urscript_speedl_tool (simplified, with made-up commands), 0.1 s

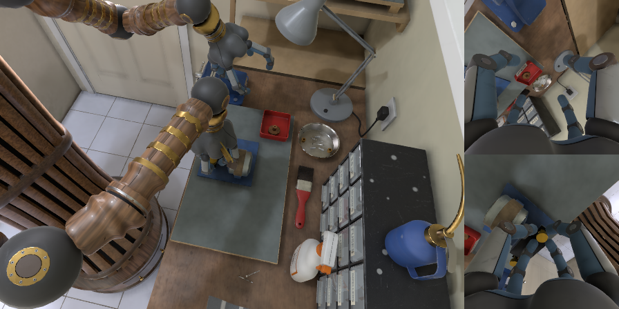R -29 741 399, 0 100 0, -96 0 28, 31, tips 0 -26 179, 25 0 178, 0 25 179, -25 0 179. L 73 636 663, 53 84 14, 9 -22 97, 119, tips 0 69 179, 69 0 179, 0 -69 179, -70 0 179. Camera 876, 3 87 49, 100 -4 0

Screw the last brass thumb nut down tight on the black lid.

right: speedl(in_tool([-0.007, 0.000, 0.000, 0.00, 0.01, -1.78]), a=5)
right: rq_move(214)
right: set_thumb([0.000, 0.000, 0.000])
right: set_index([0.000, 0.000, 0.000])
right: set_middle([0.000, 0.000, 0.000])
right: set_ring([0.000, 0.000, 0.000])
left: speedl(in_tool([0.000, 0.000, 0.000, 0.00, 0.00, 0.00]), a=5)
left: rq_move(99)
left: set_thumb([0.000, 0.000, 0.000])
left: set_index([0.000, 0.000, 0.000])
left: set_middle([0.000, 0.000, 0.000])
left: set_ring([0.000, 0.000, 0.000])
